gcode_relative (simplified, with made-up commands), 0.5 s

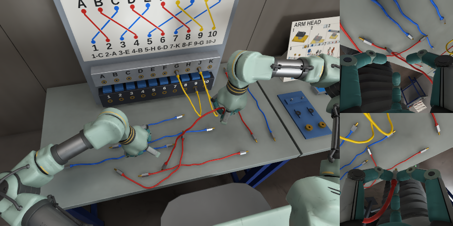R 437 -136 1069, 0 0 -100, -87 -49 0, 9, tips 0 -15 131, 10 4 131, -11 3 131. L 409 142 990, 7 -40 -91, 94 -29 20, 42, tips 0 29 133, 25 -14 133, -25 -14 132. Base. Camera 74 168 1698, 55 -16 -82, -23 -97 3

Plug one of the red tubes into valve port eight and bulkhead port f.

T1 G91 G1 X0.2 Y-0.8 Z0.1 A0.0 B0.0 C0.0 S0.0
T2 G91 G1 X-32.9 Y-30.0 Z-83.5 A19.9 B2.8 C13.6 S41.8
